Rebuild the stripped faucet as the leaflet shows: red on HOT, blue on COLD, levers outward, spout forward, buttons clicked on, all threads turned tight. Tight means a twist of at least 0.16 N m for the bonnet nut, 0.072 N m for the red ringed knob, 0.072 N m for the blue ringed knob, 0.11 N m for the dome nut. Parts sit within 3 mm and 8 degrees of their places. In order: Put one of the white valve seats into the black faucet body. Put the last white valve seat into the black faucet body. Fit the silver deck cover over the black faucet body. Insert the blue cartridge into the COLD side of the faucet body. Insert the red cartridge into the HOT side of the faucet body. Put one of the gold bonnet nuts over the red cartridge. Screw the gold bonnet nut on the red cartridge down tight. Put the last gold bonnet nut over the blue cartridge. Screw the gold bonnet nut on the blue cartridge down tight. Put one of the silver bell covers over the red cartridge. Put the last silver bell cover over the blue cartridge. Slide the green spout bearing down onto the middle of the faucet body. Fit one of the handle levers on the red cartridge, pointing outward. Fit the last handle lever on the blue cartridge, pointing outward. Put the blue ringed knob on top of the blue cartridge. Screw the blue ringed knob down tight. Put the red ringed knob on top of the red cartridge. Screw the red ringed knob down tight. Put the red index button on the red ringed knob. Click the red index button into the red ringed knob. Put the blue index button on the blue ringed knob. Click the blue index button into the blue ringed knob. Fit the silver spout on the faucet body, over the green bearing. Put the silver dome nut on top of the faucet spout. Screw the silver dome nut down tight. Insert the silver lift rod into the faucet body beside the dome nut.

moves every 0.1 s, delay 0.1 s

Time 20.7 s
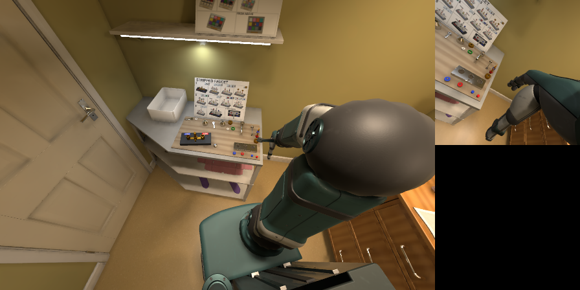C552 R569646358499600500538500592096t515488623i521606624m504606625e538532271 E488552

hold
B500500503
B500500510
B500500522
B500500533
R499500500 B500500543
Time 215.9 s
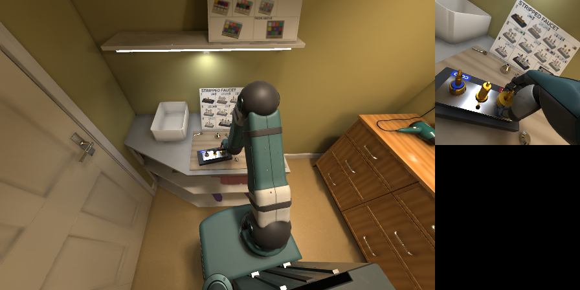C552 R510689384476597504515500599027t515531624i524574625m506572625e527556325 E488552

hold
hold
hold
R498499501500482486500t501510497i499494499m500497499
R497499501501465474500t499500500i499500500m500501500
R495499500504457469500t499498500i500502500m500503500
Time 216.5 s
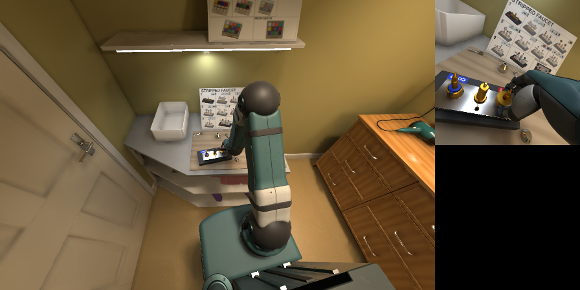C552 R510689384486599501500499600027t516531624i524575625m505571624e526555325 E488552

R493500498508456469500t498496500i500503500m500505500
R494502496513457470500
R495502495517461473500t500498500
R497502496512476483500i500499500
R499502498504491493500i501498500
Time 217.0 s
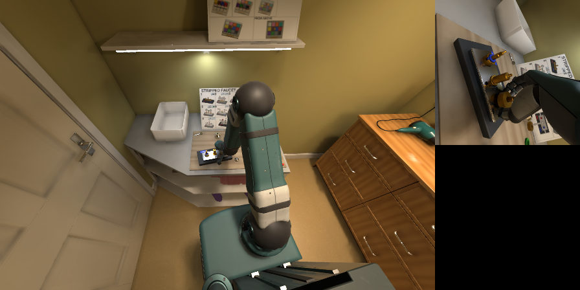C552 R510689384528593525436499577036t514527624i524578625m505576625e523555324 E488552

hold
hold
R500502499499501501500t500502501i500495500m501496501
R500502499498502502500i500495500
R501502500497503502500i500495500m501501500
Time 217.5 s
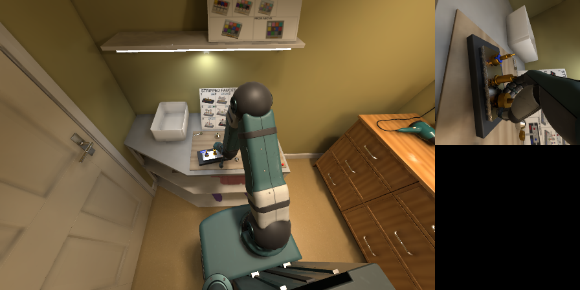C552 R510689384531590531430500571034t515527624i524577625m505576625e522556325 E488552

R502501500497504502500t500504500i500495500
R503501500496505503500t501500500i500495500
R503501501495508505500t501503499i500498500m500498500
R504501503491518512500t501511497i500494499m500493499
R505501504488527518500t502520493i499490497m500489497
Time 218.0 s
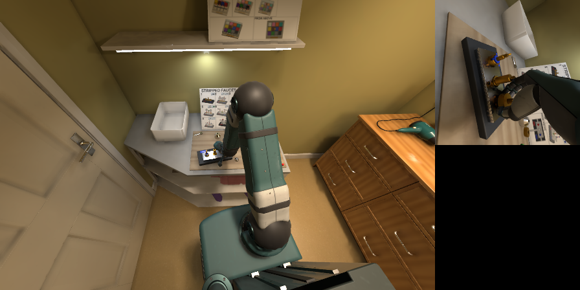C552 R510689383528593524436500577032t515529625i524574626m506576625e523555324 E488552

R506500503489533522500t502522492i498488497m500488497
R506500503491535523500i498488497
R507500502494535524500t504520493
R508500502497533523500t506520493
R507500501498522515500t508520493
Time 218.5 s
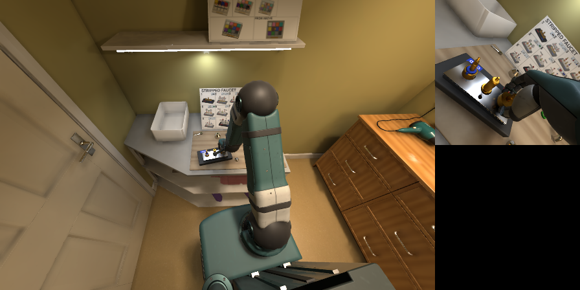C552 R510689384497600500485499599027t511532623i526573625m507574625e526555324 E488552

R504500501499509506500
Ri497486497m499492498
R501500500
Rt509521493
hold
hold
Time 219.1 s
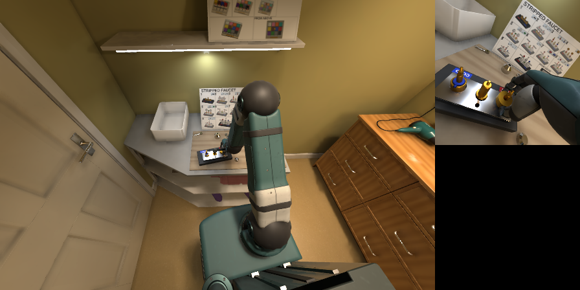C552 R510689384484599501504500600026t512532623i525574625m506571625e526555325 E488552

Rt510521493i496486497
R502500501
Rt511521493
hold
R502500501
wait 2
R500500501501486489500t506511497i498492499m500497499
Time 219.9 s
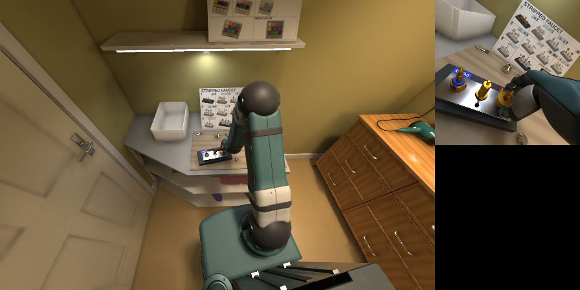C552 R510689384484599501504500600026t513532624i524574625m506571625e526555325 E488552

R498500501503470479500t500501500i501500500m500500501
R497500499506463474500t499498500i500502500m500502500
R496501497509462474500t497496500i500504500m500505500
R496502496513463474500
R496502495515466476500i500502500
